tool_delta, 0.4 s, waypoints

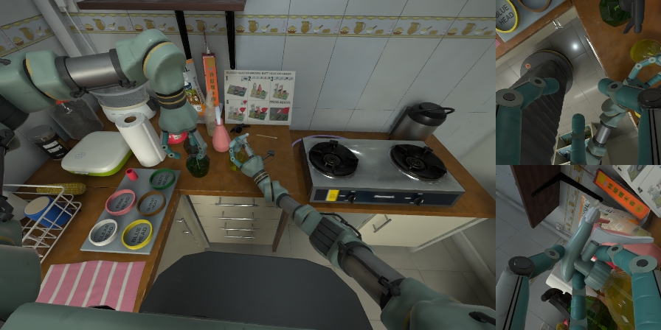R -44 526 568, -57 -32 76, -22 95 24, 34, tips 0 -27 151, 26 17 147, -15 10 147. L -164 373 381, 1 100 0, 4 0 100, 54, tips 0 35 146, 30 -17 147, -30 -17 147. Base. Head 5 49. Camera 672, 0 75 66, 100 0 0

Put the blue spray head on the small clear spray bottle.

R499504499498500500485t500502500i499500499m501500499 L500500500500500500501i500500500m500500500 B500500500 E497500
